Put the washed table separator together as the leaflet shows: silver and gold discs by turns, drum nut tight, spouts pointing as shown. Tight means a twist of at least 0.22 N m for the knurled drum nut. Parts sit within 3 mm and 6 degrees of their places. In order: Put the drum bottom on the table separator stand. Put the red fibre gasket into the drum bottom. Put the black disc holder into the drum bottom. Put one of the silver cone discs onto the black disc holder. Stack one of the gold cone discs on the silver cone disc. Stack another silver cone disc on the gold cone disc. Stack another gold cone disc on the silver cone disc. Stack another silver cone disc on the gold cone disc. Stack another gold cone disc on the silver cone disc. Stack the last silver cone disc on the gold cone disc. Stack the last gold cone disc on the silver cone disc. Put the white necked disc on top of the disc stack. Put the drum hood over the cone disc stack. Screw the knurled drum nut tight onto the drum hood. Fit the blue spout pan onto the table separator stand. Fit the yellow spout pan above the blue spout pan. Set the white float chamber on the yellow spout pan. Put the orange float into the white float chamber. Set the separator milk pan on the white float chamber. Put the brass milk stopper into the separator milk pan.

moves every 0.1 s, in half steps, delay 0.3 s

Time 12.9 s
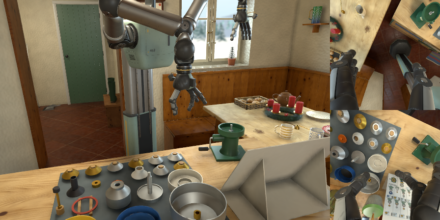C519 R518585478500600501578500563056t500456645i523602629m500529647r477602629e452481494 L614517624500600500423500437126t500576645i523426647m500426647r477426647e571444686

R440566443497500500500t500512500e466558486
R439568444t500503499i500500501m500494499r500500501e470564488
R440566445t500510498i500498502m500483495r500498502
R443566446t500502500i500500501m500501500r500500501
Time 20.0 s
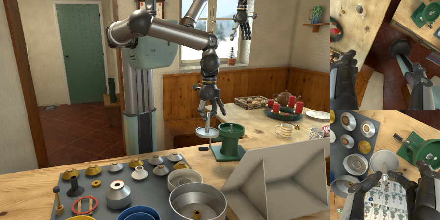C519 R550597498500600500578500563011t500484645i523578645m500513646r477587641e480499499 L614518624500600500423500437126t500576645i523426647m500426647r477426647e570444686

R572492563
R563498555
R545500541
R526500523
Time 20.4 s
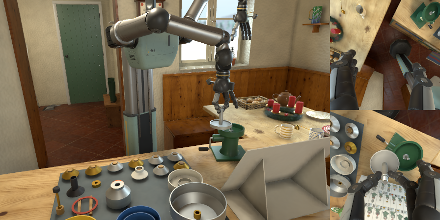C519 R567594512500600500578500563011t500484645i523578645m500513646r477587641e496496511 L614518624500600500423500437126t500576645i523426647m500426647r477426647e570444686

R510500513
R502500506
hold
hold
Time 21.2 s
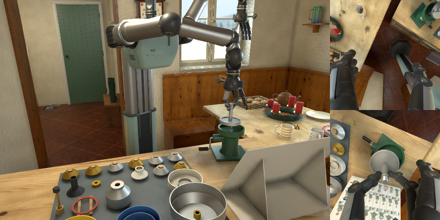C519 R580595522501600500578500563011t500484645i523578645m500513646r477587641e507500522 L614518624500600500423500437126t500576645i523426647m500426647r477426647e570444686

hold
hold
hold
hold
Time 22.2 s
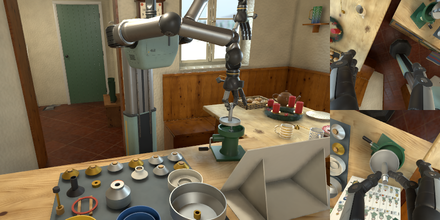C519 R579595522501600500578500563011t500484645i523578645m500513646r477587641e507500522 L614518624500600500423500437126t500576645i523426647m500426647r477426647e570444686

R511512517
R511520517502500499500
R507524512500500497500
R499528506
R496526501
R496526498
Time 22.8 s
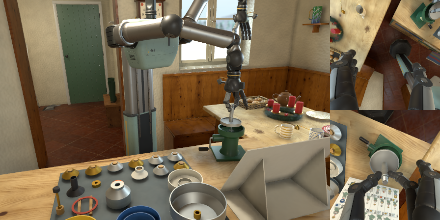C519 R582598524501600501578498563011t500484645i523578645m500513646r477587641e509502524 L614518624500600500423500437126t500576645i523426647m500426647r477426647e570444686

R496522501
R496514501
R496506501
hold
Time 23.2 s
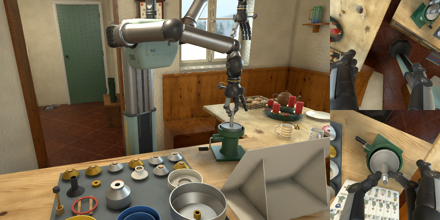C519 R582604525502600501578498563011t500484645i523578645m500513646r477587641e510506524 L614518624500600500423500437126t500576645i523426647m500426647r477426647e570444686

R496500501
hold
hold
Rt500515494m500477489
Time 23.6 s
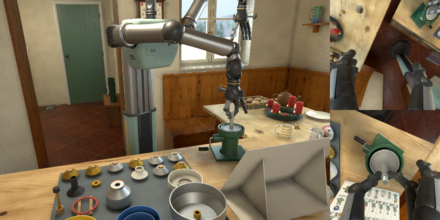C519 R582607525502600501578498563011t500484645i523578645m500513646r477587641e510508524 L614518624500600500423500436126t500576645i523426647m500426647r477426647e570444686

R496498501t500505498m500492497
Rt500499500m500500501
R496496501m500501500
R496478501t500499500
R493454501t500499500m500500499
R481428492t500497500m500502499e486450488
R465418481t500493500i500508496m500507500r500505497e469438473
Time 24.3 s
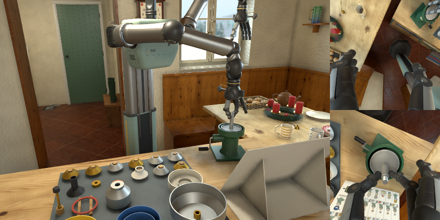C519 R582606525502600501578498563015t500483645i523578645m500516647r477587641e510508524 L614518624500600500423500437126t500576645i523426647m500426647r477426647e570444686

R440440465500496500500t500490500i500514492m500510500r500508494
R416474451501494502500t500488500i500514492m500512500
R405504442501494502500t500488500i500513492m500512500r500508494
R406518441500494500500t500487500i500510493m500512500r500509493
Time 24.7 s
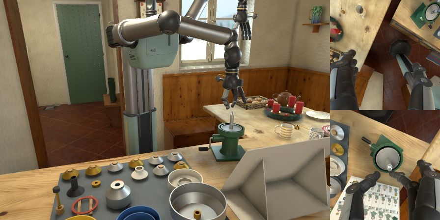C519 R578591522503600500577498563023t500479645i523581643m500519646r477589640e506498520 L614518624500600500423500437126t500576645i523426647m500426647r477426647e570444686

R408524443500494500500t500487500i500509494m500512500
R407526445501494502500t500487500i500507495m500512500e425506452
R406526447501494502500t500487500m500512500r500502498e425502459
R407526445500492500500t500487500m500512500
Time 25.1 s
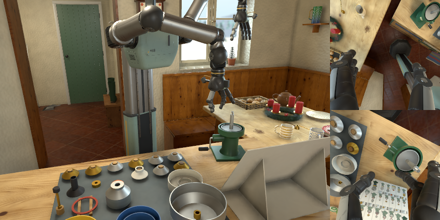C519 R558593510502600501574498567050t500465645i523597634m500533646r477600632e489495505 L614518624500600500423500437126t500576645i523426647m500426647r477426647e570444686

R409528444500492500500t500487500i500501499m500512500
R405530442500492500500t500488500m500512500r500502498
R406530444500492500500t500490500m500510500
R406530444498492501500e429506484
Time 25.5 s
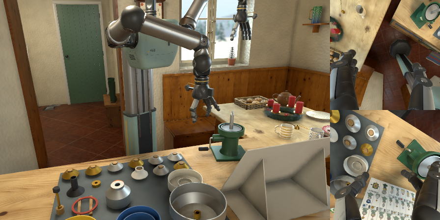C519 R538599498502600501570498571079t500451645i523601631m500547647r477601631e471495495 L614518624499600500423500436126t500576645i523426647m500426647r477426647e571444686

R407530445498494501500e433506489
R407530445500492500500e431512490
R410530446500492500500
R407530445500492500500e428530495
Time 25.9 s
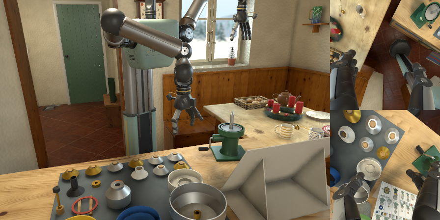C519 R518606485502600501566498575100t500441645i523601630m500558647r477601631e453498490 L614518624500600500423500437126t500576645i523426647m500426647r477426647e571444686

R406530444500492500500
R406532444501492502500e437534501
R410530446498492501500e440532504
R408532447498494501500e446524506
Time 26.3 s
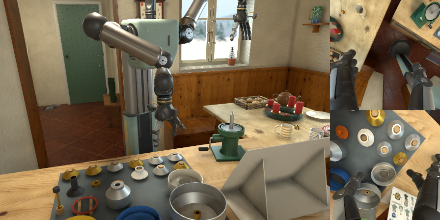C519 R499613473502600502561498579101t500440645i523601630m500559647r477601631e437502488 L614518624500600500423500437126t500576645i523426647m500426647r477426647e571444686

R408532447500494500500e453528508
R411530447500492500500e458528507
R407532445498492501500
R411532447498492501500
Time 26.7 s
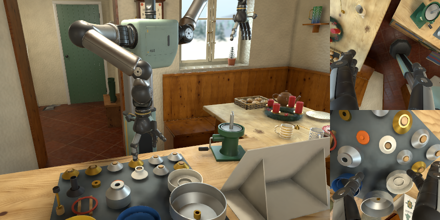C519 R479620461501600502557498582102t500439645i523601630m500559647r477601631e423508489 L614518624500600500423500437126t500576645i523426647m500426647r477426647e571444686

R411532447500494500500
R411532447500494500500
R411534447499494498500
R414534448497494500500e498538504
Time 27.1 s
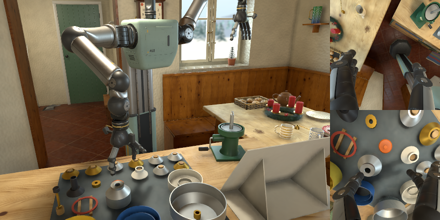C519 R459627448500600502552498586102t500439645i523601630m500559647r477601631e415513491 L614517624500600500423500437126t500576645i523426647m500426647r477426647e570444686

R414536451498494501500e511544501
R419536454
R442528464497496500500
R462522477
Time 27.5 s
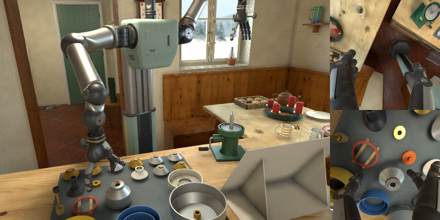C519 R440635436501600502548498588102t500439645i523601630m500559647r477601631e413519492 L614517624500600500423500436126t500576645i523426647m500426647r477426647e570444686

R477514490
R490506497500500500500
hold
hold
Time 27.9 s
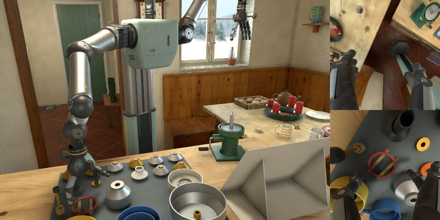C519 R428642429501600502545498589102t500439645i523601630m500559647r477601631e417527491 L614517624500600500423500437126t500576645i523426647m500426647r477426647e571444686

R500498503
hold
hold
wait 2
R501498504
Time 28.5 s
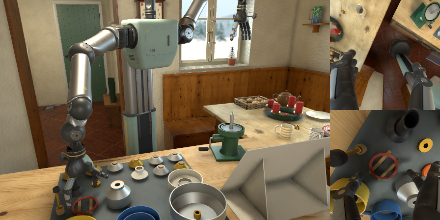C519 R427642428501600502545498589102t500439645i523601630m500559647r477601631e419528491 L614517624500600500423500437126t500576645i523426647m500426647r477426647e571444686

R504498505
hold
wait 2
R500516500
R500536497
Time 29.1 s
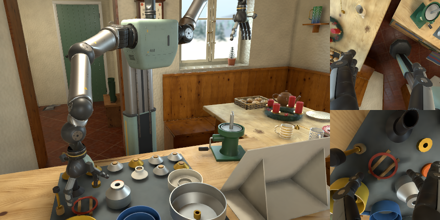C519 R428642429501600502545498589102t500439645i523601630m500559647r477601631e419528491 L614517624500600500423500437126t500576645i523426647m500426647r477426647e570444686

R502544499
R500540500498500501500
R498528501
R500512503
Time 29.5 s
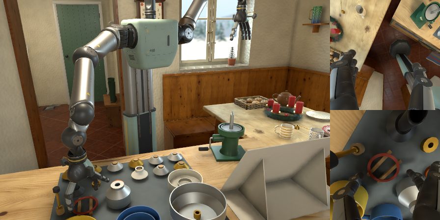C519 R428648428501600502545498589102t500439645i523601630m500559647r477601631e422532491 L614517624500600500423500437126t500576645i523426647m500426647r477426647e570444686

hold
hold
R500498503
hold
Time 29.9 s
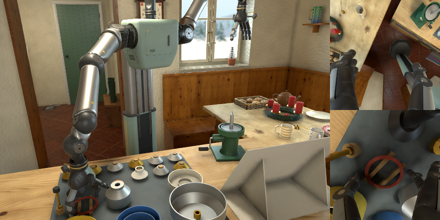C519 R428653428500600502545499589102t500439645i523601630m500559647r477601631e427539492 L614517624500600500423500437126t500576645i523426647m500426647r477426647e570444686

hold
hold
hold
Rt500502500i500501499m500498500r500502498
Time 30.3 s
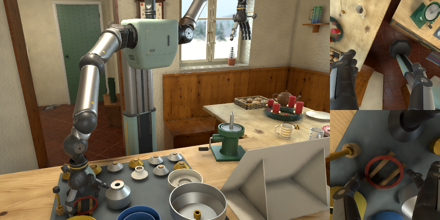C519 R428653428500600501545499589102t500439645i523601630m500559647r477601631e427539492 L614517624500600500423500437126t500576645i523426647m500426647r477426647e571444686

Rt500506500m500495500
hold
Rt500504500m500495500
Ri500502498m500495500
Rm500495500
Rt500502499m500495500
Rt500501500m500497500
Rt500504500i500499500m500492500r500500499
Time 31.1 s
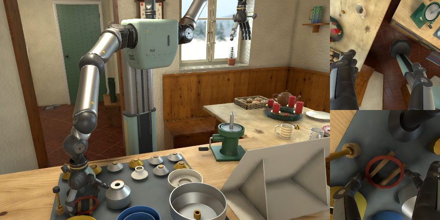C519 R428653428500600501545499589090t500444645i523600631m500552646r477600632e427539492 L614517624500600500423500437126t500576645i523426647m500426647r477426647e570444686

Rt500505501i500496503m500491501r500497503
Rt500507500i500495504m500490500r500495504
Rt500508500i500497503r500496503
Ri500499501r500496503
Ri500499500r500496503
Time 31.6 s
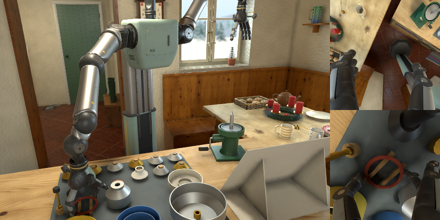C519 R428653428500600501545499589088t500444645i523595636m500550647r477597634e427539492 L614517624500600500423500437126t500576645i523426647m500426647r477426647e570444686

Ri500499501m500490500r500496503
R500494503
R501476504t500506501i500496502r500499500
R503454508i500498501
R515432513
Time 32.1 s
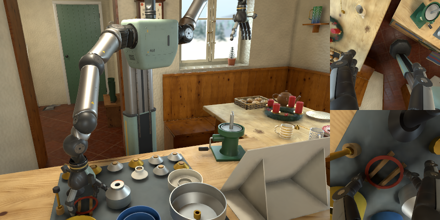C519 R428653428500600501545499589087t500446645i523591638m500550646r477592638e427539492 L614517624500600500423500437126t500576645i523426647m500426647r477426647e570444686

R532418526i500496502r500496502
R551416536r500494503
R564426544
R576436550i500496502r500495503
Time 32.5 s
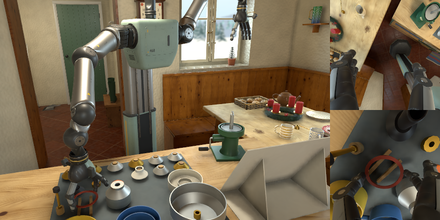C519 R429645429500600501545499589087t500445645i523589639m500550646r477590639e420530491 L614517624500600500423500437126t500576645i523426647m500426647r477426647e570444686

R579444553e493466501
R583450555
R583454555
R583460555
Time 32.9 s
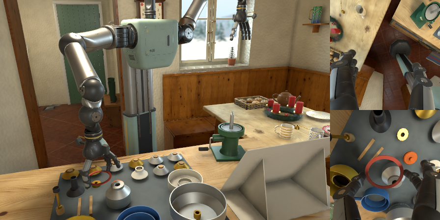C519 R443629437500600501546499589087t500445645i523585642m500550646r477584642e410518492 L614517624500600500423500436126t500576645i523426647m500426647r477426647e571444686

R587462557
R588464555
R587466557e540488487
R585470558500498500500e546486487
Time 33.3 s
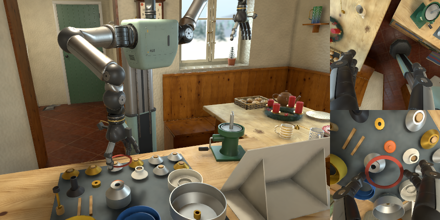C519 R461619449500600501546499589087t500445645i523583643m500550646r477582643e411513492 L614517624500600500423500437126t500576645i523426647m500426647r477426647e570444685

R588472558e557486489
R590472557
R587472557e565482490
R587472557e571472493
